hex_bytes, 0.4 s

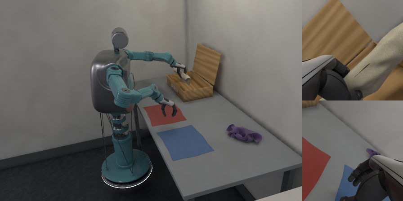R 52 850 1483, 0 100 0, 100 0 1, 36, tips 15 21 124, 21 72 126, 4 72 126. L 206 784 2014, 10 99 3, -95 10 -29, 6, tips 15 -34 123, 21 -54 125, 4 -55 125. Base. Camera 963, -4 44 90, 100 8 0

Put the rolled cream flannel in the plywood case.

8008008008008008009EC80080080080080080080080080068552E88A8607F97A1FFF800800800800800800800800800800800800
